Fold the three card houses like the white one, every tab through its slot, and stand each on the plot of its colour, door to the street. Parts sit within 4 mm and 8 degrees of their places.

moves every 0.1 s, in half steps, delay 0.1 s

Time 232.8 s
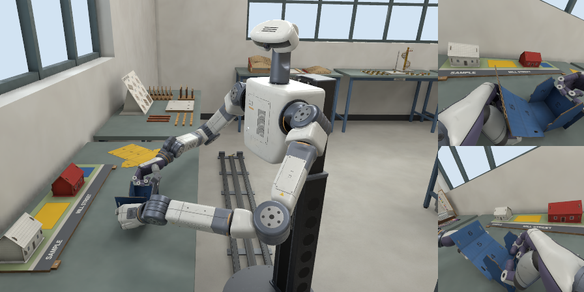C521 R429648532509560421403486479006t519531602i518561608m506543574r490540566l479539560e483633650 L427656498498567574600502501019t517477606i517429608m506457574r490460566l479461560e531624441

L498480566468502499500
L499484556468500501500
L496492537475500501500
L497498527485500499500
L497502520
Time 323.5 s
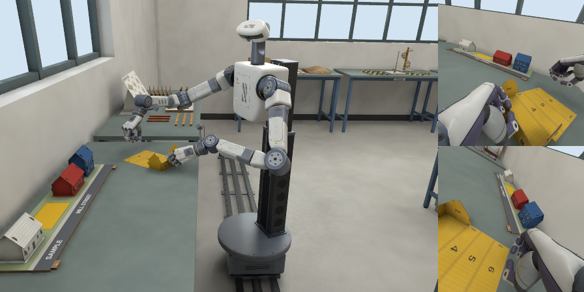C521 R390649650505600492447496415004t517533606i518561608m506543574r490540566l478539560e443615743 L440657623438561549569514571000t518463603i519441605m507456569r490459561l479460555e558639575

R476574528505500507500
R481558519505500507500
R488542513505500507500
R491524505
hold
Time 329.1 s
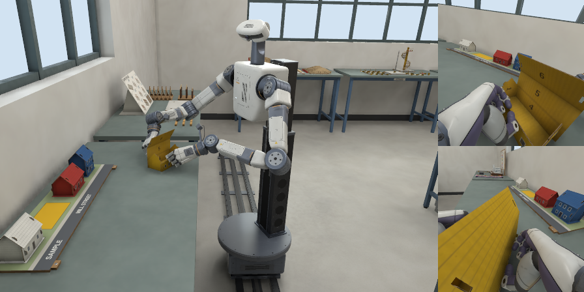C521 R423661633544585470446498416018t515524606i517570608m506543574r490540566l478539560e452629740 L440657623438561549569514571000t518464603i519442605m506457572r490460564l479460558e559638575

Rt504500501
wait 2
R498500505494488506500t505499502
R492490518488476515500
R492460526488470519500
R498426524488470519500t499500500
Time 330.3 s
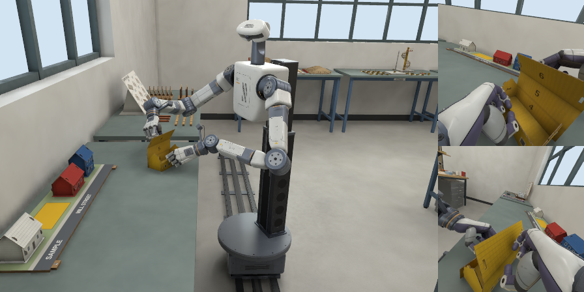C521 R426640637533589470484473405019t517523607i517570608m506543574r490540566l478539560e449624744 L440657623438561549569514571000t518464604i519442605m506457572r490460564l479460558e559638575

R520506480488470519500
R522520479485470518500
R520524480485470518500
R518526479488472519500
R518526479488470519500i500501500 L499522503
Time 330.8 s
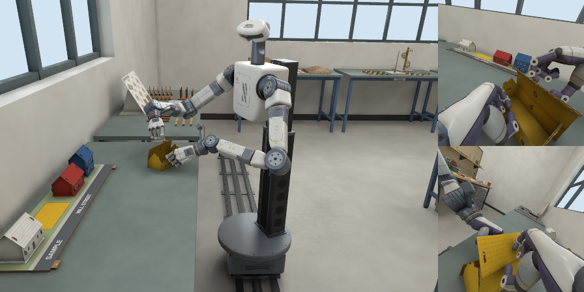C521 R432641632526590466515462409018t517523606i517570608m506543574r490540566l478539560e450626739 L440657623438561549569514571000t518464604i519442605m506457572r490460564l479460558e559638575

R513530483488470519500 L501516504501498496500
R509528484485470518500 L501508504501496496500
R506522487486472520500 L501500504
R502516489486472520500 L501494504
R499512492488470519500i500499500 L504490501e499492490
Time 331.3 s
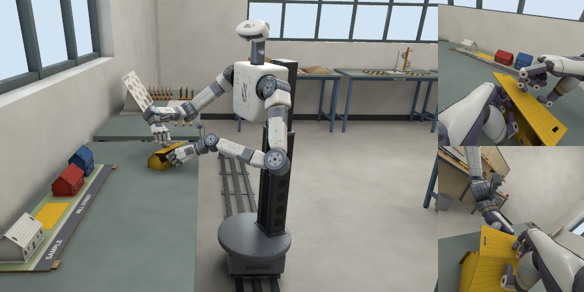C521 R434647628519590461545457422018t517524605i517571607m506543574r490540566l478539560e451628733 L441657623438562548568513572002t517465605i519440607m506457572r490460564l479460558e558639575

R497510491488470519500t500499502 L511490494t500502501i499499500m500500502r500500502l500500502
R495510491486470520500 L522492484
R498510494489476517500t500499502 L526496482
hold
hold
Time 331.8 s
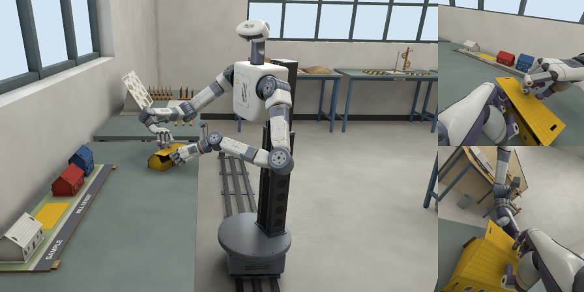C521 R434647626515588456567458439019t517524606i517571607m506543574r490540566l478539560e450627727 L445655621438562548568513572004t517467606i518439608m506457574r491460566l479460560e562636572

hold
R498502501500500500500i500498500
hold
R499502498
L500500500
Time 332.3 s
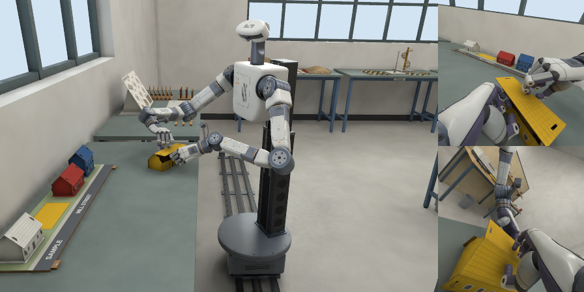C521 R434647626515588455569458441018t517523607i517570608m506543574r490540566l478539560e450627727 L445655621438562548568513572004t517467606i518439608m506457574r491460566l479460560e562636572

hold
Rt501499501
R500504500500500500500 L501498497
R502508499499498503500 L504496494501500502500
R499508498496490508500 L520496484
R497506497493480515500 L540502475t501502500i500498500
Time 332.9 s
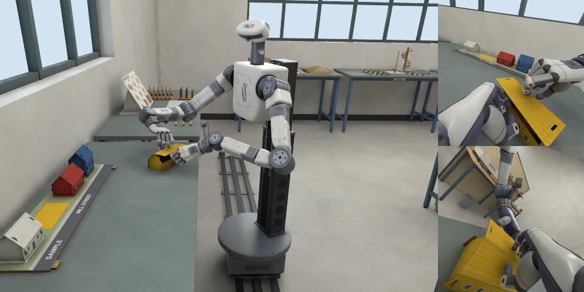C521 R434647626514588454570458442018t517523607i517570608m506543574r490540566l478539560e450627727 L446654620437561548568513572004t517467606i518439608m506457574r491460566l479460560e563636571

R498508494497480522500t500499501 L543500472496508495500t499514501i498486500
R501510496509490526500i500499501 L529492479490516489500t498517502i498482501
R499512498516498528500 L516484486485522486500t498514502
R498514501518500527500 L515486488484524485500t499507501
R498516501518500526500 L517486488483526483500
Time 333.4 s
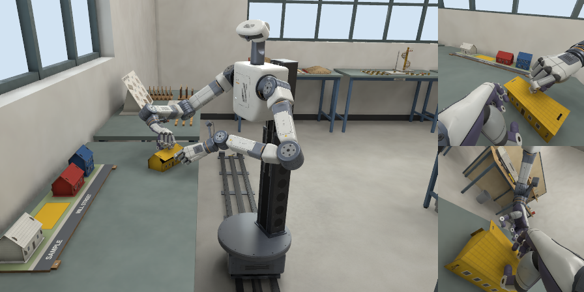C521 R433648626501591459583476450019t517522607i517569607m506543574r490540566l478539560e448623724 L454653615448569550577513563029t516484608i516421609m506457574r491460566l479460560e569626563

R498514501515502524500t500501499i500501501 L516486486485526482500
R498514501514502521500 L516484486485526482500
R496516501510502516500t500501499 L517484488484526485500
R496516501508500510500 L515486488484526485500
R497516503 L513488489483524483500
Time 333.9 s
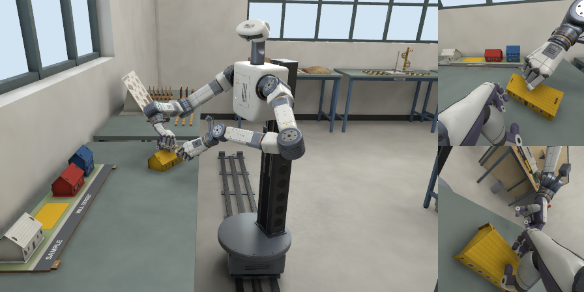C521 R433650626485594469585497448019t517523606i517572608m506543574r490540566l478539560e446620724 L460649612470582548590508542031t516485608i516421609m506457574r490460566l479460560e566609553

R494518502503502501500 L507490491483524483500
R493520505i500500501 L504494494483524483500
Rt500502500i500497500r500500499l500500499 L502498495489518487500e480478492
Rt501504500i501495499m500500498r500500497l501500498
Rm500500497l501500497 L497500499499502498500
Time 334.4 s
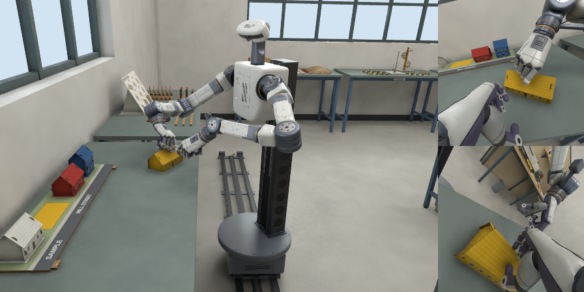C521 R433651626484594469585498448020t516523605i517573607m506543574r490540566l478539559e446620724 L463647610489591541597500524031t516485608i516421609m506457574r491460566l479460560e561601550

Rm500500497r500500497
Rm500500497r500500497l500500498
hold
Rm500500497r500501498l500501498
L498500501
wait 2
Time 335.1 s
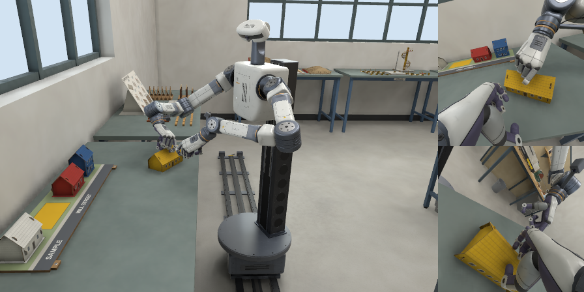C521 R433651626484594470585498448020t516524605i517573607m506543568r490541561l479540555e446620724 L463647610490591541597500524031t516485608i516421609m506457574r491460566l479460560e561601549

R494508502t501503501 L489490504492514501500t499502502i499498504
R495496504t500501500i500498500 L478478510484526502500t500506509i499490515
R488474508t500499500i500501500 L466466517480534503500t501510514
R484456521500504500500 L461462520480534503500t500508512
R488452543501514497500t500496500m500500503r500500502l500500502 L458462526482534502500
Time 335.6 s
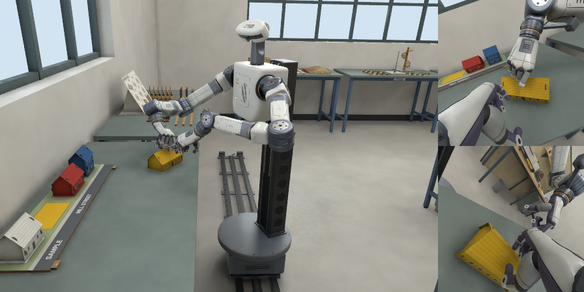C521 R431647627484594470585498448019t516524605i517573607m506543568r490541560l479540555e445619724 L458642612495595532600503506045t516493620i515410623m506457574r491460566l479460560e555600549

R491464565502528493500m500500504r500499503 L455470529482532502500
R495472576503536490500t500497501m500500505r500499504e501502587 L449480531480532503500
R494474579503538490500l500500502e504498590 L444490535480534503500
R494474579503536490500m500500502r500500502 L444498535480534503500
R495474576501536491500t500499500r500500502 L448502533480532503500
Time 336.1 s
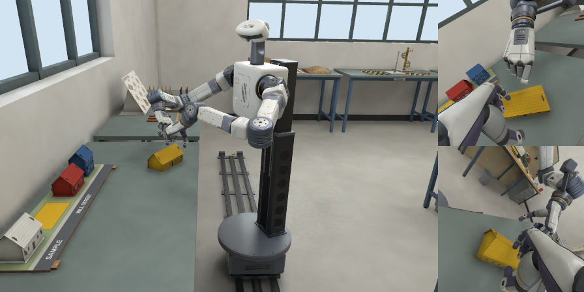C521 R429639645482596477568495427024t516520606i517574607m506543573r490540565l478540557e444618741 L446637619501599516597504475047t515495624i515411624m506457574r491460566l479460560e536599553

R495476576501536491500m500500501l500500501 L453504529480532505500
R495474576503536490500 L459504527482532504500
R495474576503536490500l501499501 L466504523486524503500
R495474576504536492500 L476504517492514501500
R496474578504536492500 L488504508496506501500
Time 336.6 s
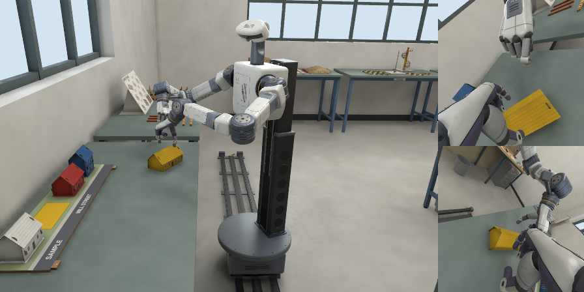C521 R428632663484597483544492411024t516519606i517574607m506543574r490540566l478540559e448616762 L435637625500600502588501452047t515495624i515411624m506457574r491460566l479460560e520598560

R496474578503536490500 L496500501
R495474576503536490500
R495474576503536490500
R493474577503536490500
R493474577503536490500
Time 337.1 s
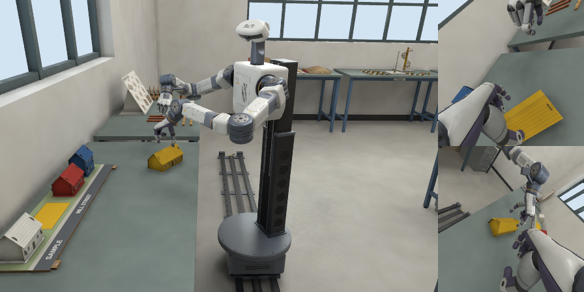C521 R427625685487599491509492401024t516519606i517574607m506543574r491540566l479539559e456609782 L434638626500600500587500450047t515495624i515411624m506457574r491460566l479460560e518598561

R493474577504536492500
R493474577504536492500
R493474577503536490500
R493474577503536490500
R496476572503536490500
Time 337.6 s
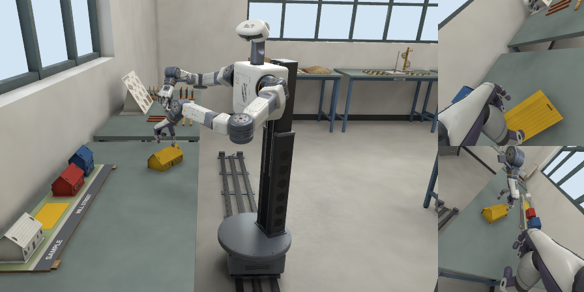C521 R425618705493600497476495403024t516519606i517574607m506543574r491540566l479539559e467595799 L434638626500600500587500450047t515495624i515411624m506457574r491460566l479460560e518598561

R497478563504536492500
R495482551504536492500
R496488536502534493500
R498496518501522496500
R498500507
